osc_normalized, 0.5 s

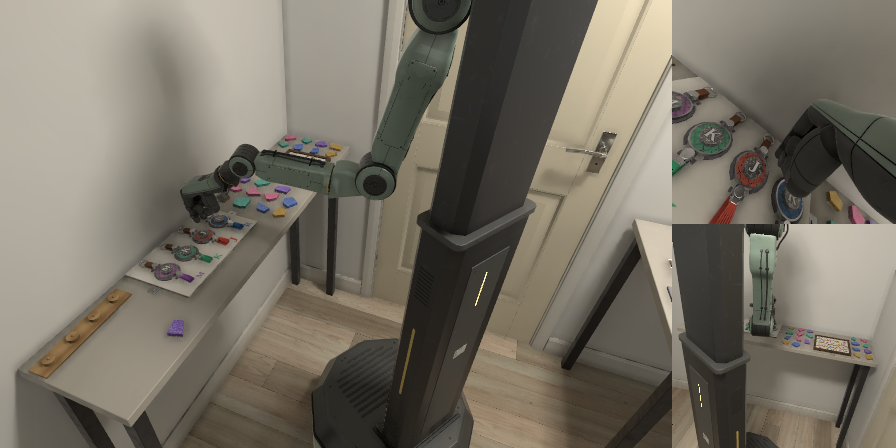R 500 411 50, 14 11 -98, 76 62 17, 0, tips 27 53 96, 23 58 149, 8 52 90, -13 48 80. Base. Camera -522 680 787, 64 -48 -60, -58 -81 3

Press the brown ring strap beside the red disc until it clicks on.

[-0.061, 0.087, -0.117, -0.001, -0.001, 0.008, 1.00, 0.000, 0.000, 0.000, 0.000, 0.000, 0.000, 0.000, 0.000, 0.000, 0.000, 0.000, 0.000, 0.000, 0.000, 0.000]
